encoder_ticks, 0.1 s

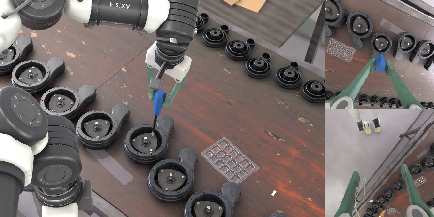R joints 156 -9 -92 87 -83 39 -172, 424 86 405, 0 0 -100, 0 100 0, 124. L joints -43 144 43 55 -77 30 158, 638 558 205, -9 8 -99, -80 59 12, 23. Torso joints 466. Camera 503 -343 1241, 10 64 -77, 99 -12 3
3824,1944,998,3038,1108,2494,92,124,1564,3686,2536,2675,1167,2390,3846,23,466

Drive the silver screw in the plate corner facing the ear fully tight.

3824,1943,997,3036,1108,2494,91,124,1564,3684,2537,2680,1169,2385,3849,0,466
